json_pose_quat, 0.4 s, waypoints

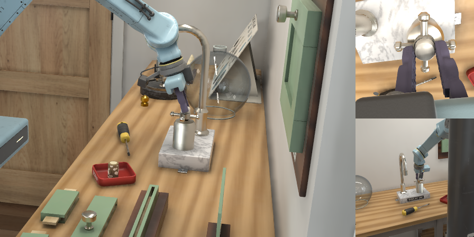R 670 30 992, 36 1 -93, 3 -100 0, 22. Base. Camera 791 -1356 1415, -9 94 -32, 99 12 6
{"arm": {"position": [0.670, 0.030, 0.992], "rotation": [0.004, -0.983, -0.017, -0.184], "gripper": 0.022}, "base": [0.000, 0.000, 0.000]}

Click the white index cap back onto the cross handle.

{"arm": {"position": [0.670, 0.030, 0.983], "gripper": 0.013}}
